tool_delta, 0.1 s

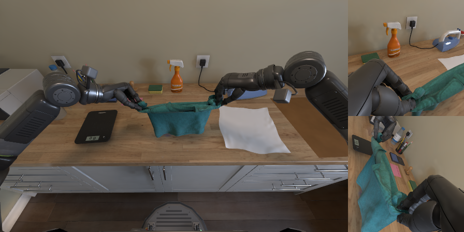R 165 313 353, -22 96 15, -82 -26 51, 0, tips 15 38 125, 23 51 126, 4 48 126, -13 47 122, -27 49 110. L -127 332 354, 66 74 -10, -19 4 -98, 1, tips 15 -35 125, 17 -52 126, 5 -50 126, -12 -47 122, -28 -49 109. Base. Head 0 48. Camera 1481, 0 74 67, 100 0 0

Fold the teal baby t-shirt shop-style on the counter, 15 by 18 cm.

R514490501501500500501t503526490i496485494m500494497r500500500l500500500 L499517505496500499499t502475490i502515494m500508496r500500500l500500500 B500500500 E499499
